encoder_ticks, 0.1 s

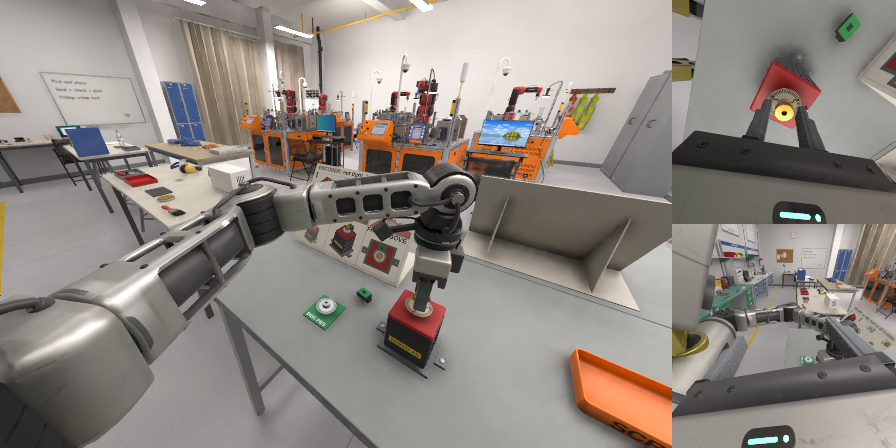R joints 57 31 8 132 -65 80 -6, 270 -106 1299, 7 99 -7, 97 -5 24, 110. L joints 89 21 -80 88 -92 100 165, 465 56 993, 0 0 -100, 99 14 0, 35. Torso joints 403. Base. Camera 120 44 1304, 77 43 -47, 49 -87 0
2691,2400,2139,3553,1306,2953,1983,110,3059,2285,1137,3051,1006,3181,3926,35,403,0,0,2048

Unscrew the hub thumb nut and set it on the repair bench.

2691,2400,2139,3553,1306,2953,1983,110,3062,2285,1138,3051,1009,3182,3756,35,403,0,0,2048
